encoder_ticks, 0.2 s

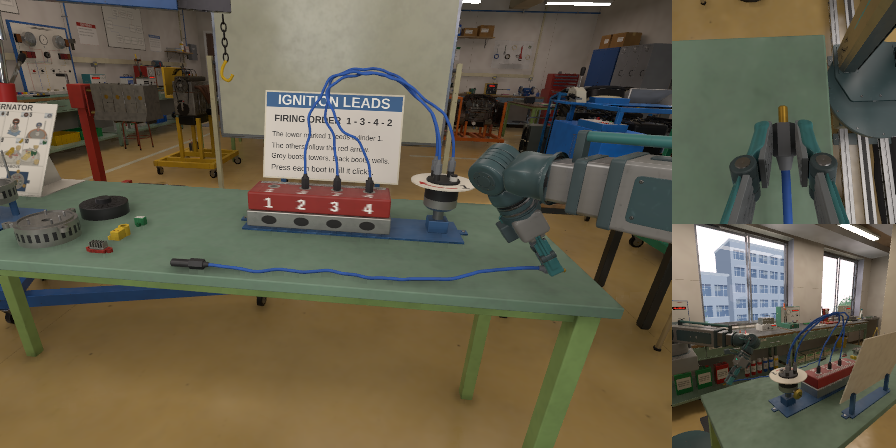R joints 49 86 25 18 -30 -110 -53, 242 -380 59, -61 -1 -79, 0 100 -1, 18. Torso joints 582. Base. Camera 612 287 389, 7 -92 -38, -100 -9 3
2602,3029,25,18,1708,797,1444,18,582,0,0,2048

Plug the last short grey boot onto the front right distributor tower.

2627,3123,15,9,1763,791,1458,0,582,0,0,2048
